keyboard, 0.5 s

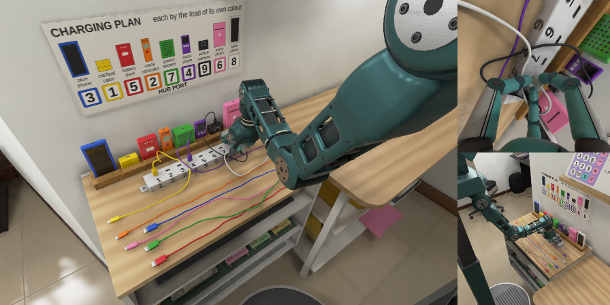R 17 545 663, -36 80 48, -45 -60 67, 16, tips 0 -13 150, 16 9 152, -15 9 152. Base. Camera 592, 1 67 74, 100 -1 0

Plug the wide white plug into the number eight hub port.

> a1 r20 w2 i5 e1 j2 z10 thumb 0 -4 1 index -1 0 0 middle -1 1 1
